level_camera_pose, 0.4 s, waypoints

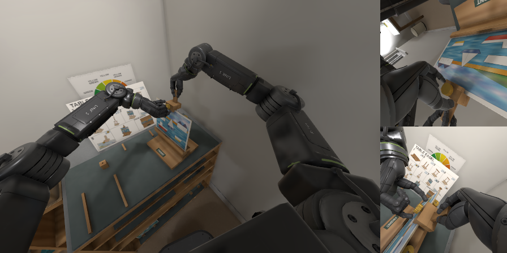R -64 307 510, -14 98 -15, -71 1 70, 4, tips 11 29 104, 19 44 105, 3 48 105, -11 41 103, -23 43 92. L -107 348 469, 68 25 69, -54 -47 70, 28, tips 9 -9 104, 13 -63 105, 6 -36 63, -8 -34 56, -18 -33 50. Base. Head -20 45. Camera 648, 0 71 71, 100 0 0
R484577377486598485429501570004t500500500i500500500m500500500r500500500l500500500 L473587367568525569446453570028t500500500i500500500m500500500r500500500l500500500 B500500500 E500500

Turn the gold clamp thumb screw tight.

R484577377486598486428500570000t504521491i498491494m501493497 L473587367568524569431551551021t504493500m499500499l500500499 B500499500
